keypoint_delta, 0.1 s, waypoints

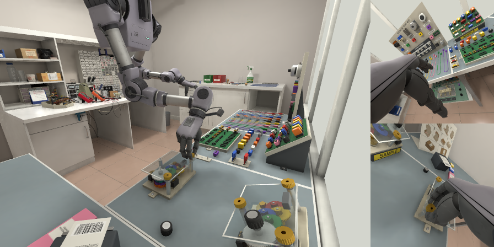R 21 303 557, 0 100 0, -58 0 -82, 21, tips 15 29 124, 22 64 125, 5 65 126, -12 43 56, -28 40 51. L 58 201 1205, 23 97 -5, -95 24 22, 96, tips 15 12 123, 26 -105 124, 5 -106 125, -16 -106 122, -40 -102 103. Base. Camera 391, 0 31 95, 100 1 0

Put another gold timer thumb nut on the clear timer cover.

R501500501474499513525499488t500497500i500503500m500502500r500500500l500499501 L500500500
